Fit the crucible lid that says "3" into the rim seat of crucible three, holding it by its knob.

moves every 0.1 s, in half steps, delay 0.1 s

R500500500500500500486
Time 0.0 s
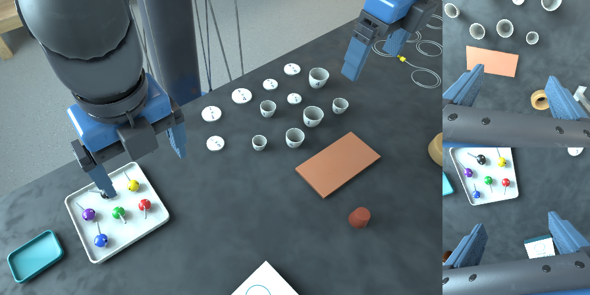C555 R472590308500600500582500557094e448555381 L561589359500600500582500557094e539551434

R504504507
R510508519500500500472
R517518539
R529530559500500500472
R537542575 L500498502
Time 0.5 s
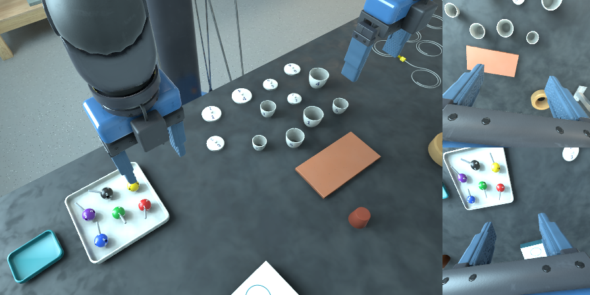C555 R475593314500600500582500557059e448556384 L561590359500600500582500557094e539551433

R539546584500500500486
R541550584
R541554584500500498485
R540556580
R536560577
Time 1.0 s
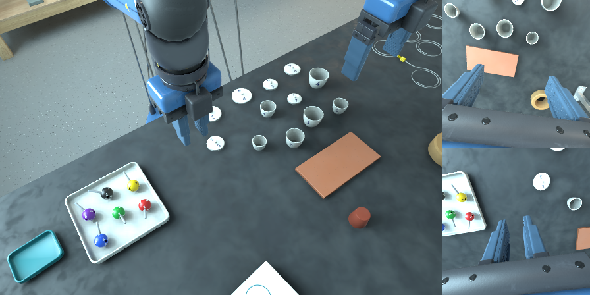C555 R486607337500600500582500557024e445561402 L561589360500600500582500557094e539551434

R530560563
R523554549
R517542533
R510530519500500500500
R504516509
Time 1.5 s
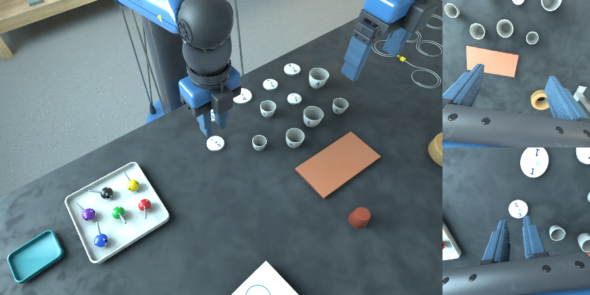C555 R493621350500600500582500557024e441562411 L561589360500600500582500557094e539551433

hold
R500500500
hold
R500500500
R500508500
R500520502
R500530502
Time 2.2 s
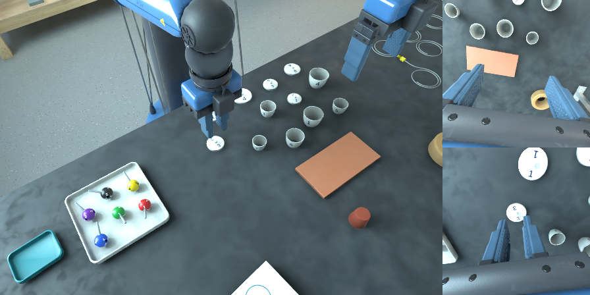C555 R493623351500600500582500557024e440562411 L561589360500600500582500557094e539551434

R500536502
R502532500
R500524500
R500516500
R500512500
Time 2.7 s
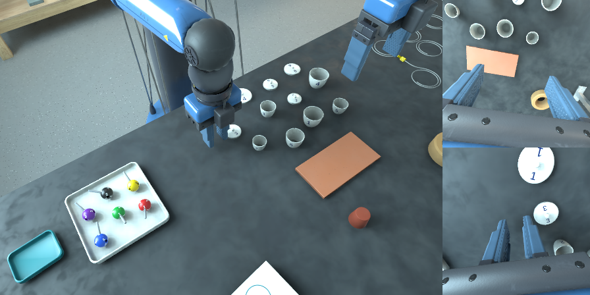C555 R493631351500600500582500557024e441562411 L561589359500600500582500557094e539551434

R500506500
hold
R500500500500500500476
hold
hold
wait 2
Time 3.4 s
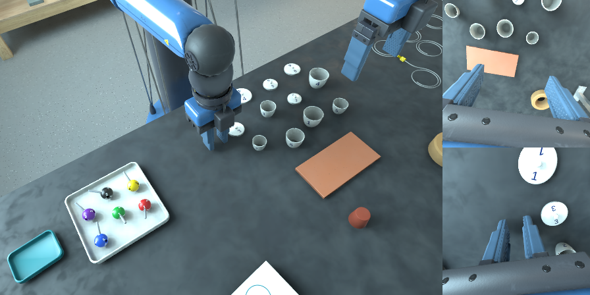C555 R493633351500600500582500557024e441562410 L561589359500600500582500557094e539551434

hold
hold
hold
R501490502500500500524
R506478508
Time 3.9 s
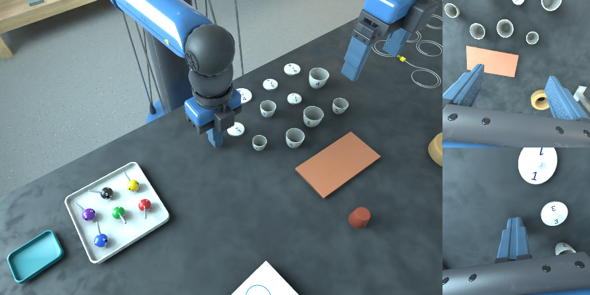C555 R493633351500600500582500557000e441562410 L561589359500600500582500557094e539551434

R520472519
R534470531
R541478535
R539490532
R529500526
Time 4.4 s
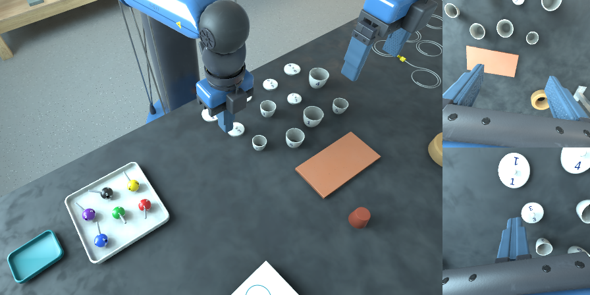C555 R500627357500600500582500557000e441562411 L561589360500600500582500557094e539551434

R517504515
R507502506
hold
hold
R500510500
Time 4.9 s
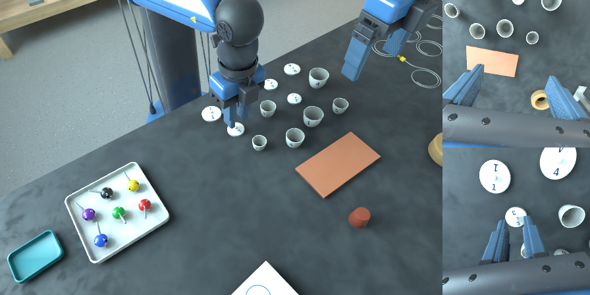C555 R504627361500600500582500557024e442562411 L561589359500600500582500557094e539551434

R500522500
R500524500
R500520500
R500514500
R500508500
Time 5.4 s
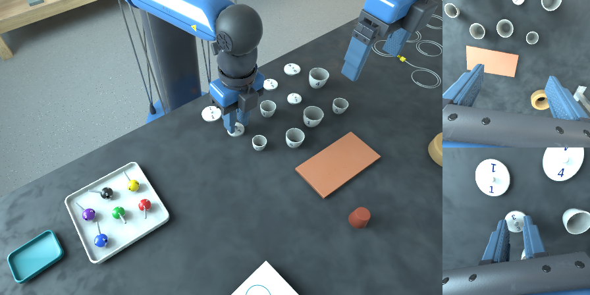C555 R504632361500600500582500557024e443562410 L561589359500600500582500557094e539551434

R500504500
hold
hold
R500500500500500500476
hold
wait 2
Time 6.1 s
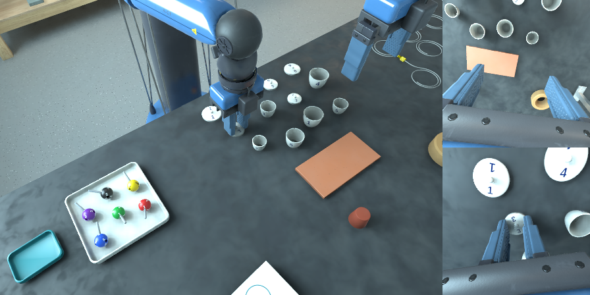C555 R504633361500600500582500557024e443562410 L561589359500600500582500557094e539551434

hold
hold
hold
hold
R500490500
R500478500
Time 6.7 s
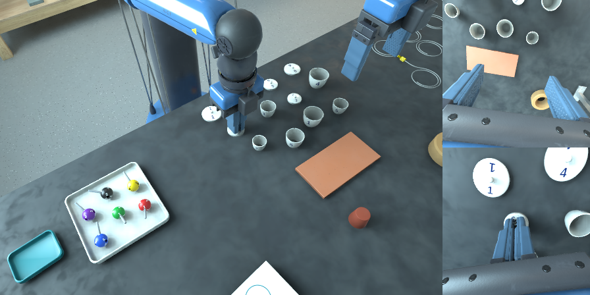C555 R504633361500600500582500557006e443562410 L561589359500600500582500557094e539551434

R501464502
R507450506
R523442516
R541444527
R553464534
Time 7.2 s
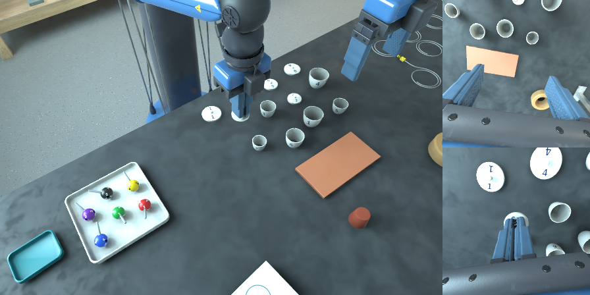C555 R508621363500600500582500557006e443562411 L561589359500600500582500557094e539551434

R559486537
R551500533
R539506524
R525508516
R512508509
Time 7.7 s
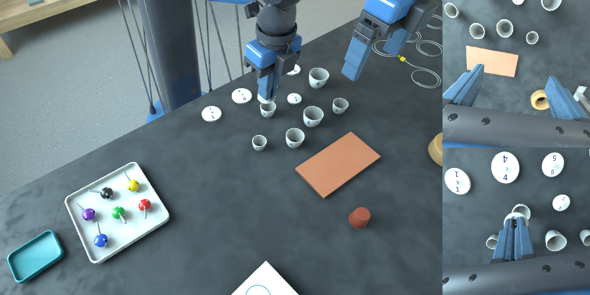C555 R521618371499600500582501557006e450561408 L561589359500600500582500557094e539551434

R505504503
hold
hold
R502508500
R500518500
R500522500
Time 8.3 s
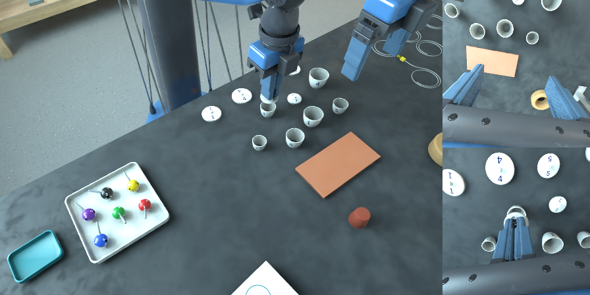C555 R522620372500600500582500557006e451561408 L561589359500600500582500557094e539551434

R500524500
R500518500
R500514500
R500510500
R500508500
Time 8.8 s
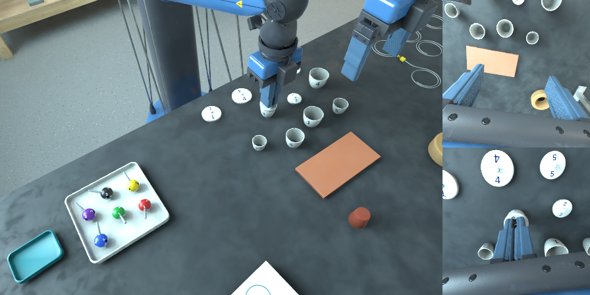C555 R522626372500600500582500557006e452561408 L561589359500600500582500557094e539551434

R500506500
R500506500
hold
hold
R498502501500500500519
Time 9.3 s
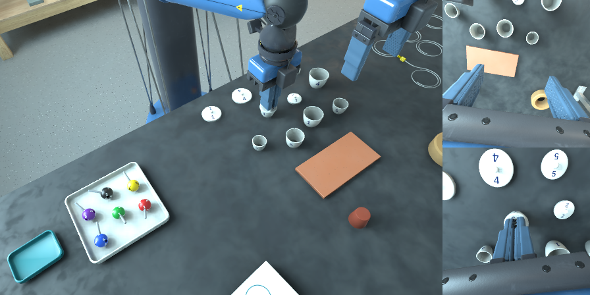C555 R523627372500600500582500557006e452561408 L561589360500600500582500557094e539551434

hold
hold
hold
hold
hold
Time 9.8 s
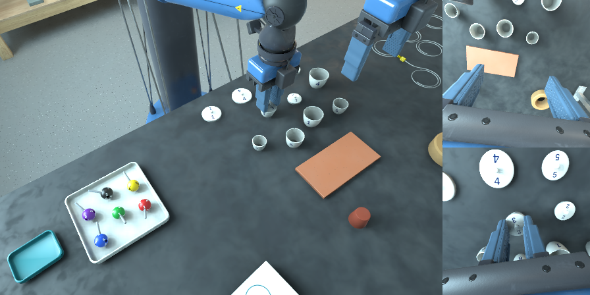C555 R522628372500600500582500557025e451561408 L561589359500600500582500557094e539551434

R500498500
R500492500
R500482500500500500540
R500468500500500500540
R500454500500500500540
R500438500500500500540
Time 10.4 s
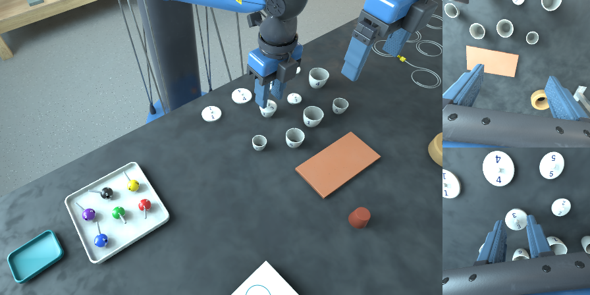C555 R522622372500600500582500557040e451561408 L561589359500600500582500557094e539551434

R500428500500500500540
R500430500500500500532
R502440500
R500458500
R500474500
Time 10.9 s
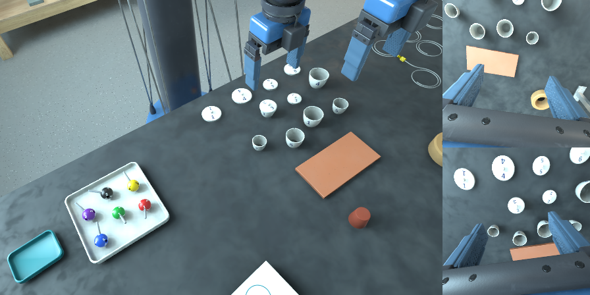C555 R523605372500600500582500557094e452561408 L561589360500600500582500557094e539551434

R500488500
hold
hold
hold
hold
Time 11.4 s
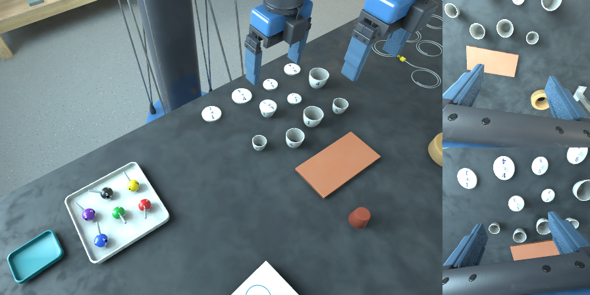C555 R522603372500600500582500557094e453561407 L561589359500600500582500557094e539551434

hold
hold
hold
hold
hold
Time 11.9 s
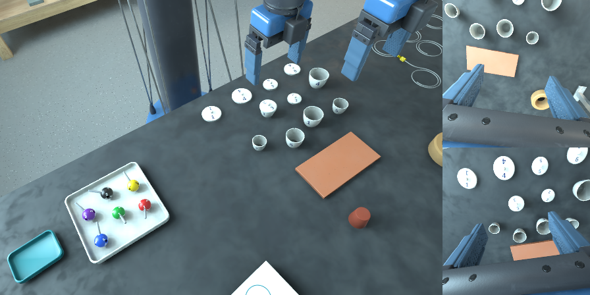C555 R522603372500600500582500557094e453561407 L561589359500600500582500557094e539551434

done
